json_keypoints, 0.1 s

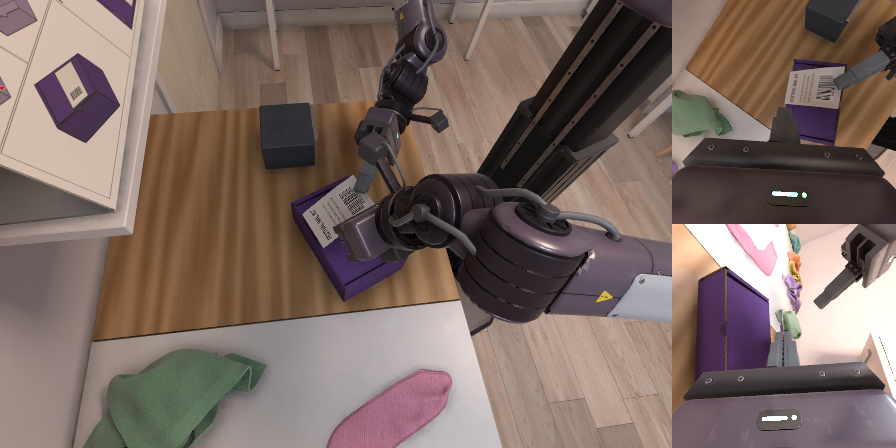R 332 -38 146, 73 62 -28, 34 2 94, 0. L 411 45 198, 24 -48 -85, -97 -16 -18, 0. Base. Camera 548 241 668, -24 -40 -88, -89 46 4
{"right": {"points": [244.5, -112.9, 179.3, 329.0, -38.7, 136.4, 335.9, -38.3, 155.4]}, "left": {"points": [382.2, 102.0, 299.6, 401.2, 43.1, 196.3, 420.6, 46.3, 200.0]}, "base": [0.0, 0.0, 0.000]}

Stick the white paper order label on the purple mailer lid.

{"right": {"points": [241.7, -116.7, 163.4, 326.2, -42.4, 120.6, 333.1, -42.0, 139.4]}, "left": {"points": [378.8, 86.3, 278.7, 397.8, 27.6, 175.3, 417.2, 30.8, 179.0]}, "base": [0.1, -0.1, 0.000]}
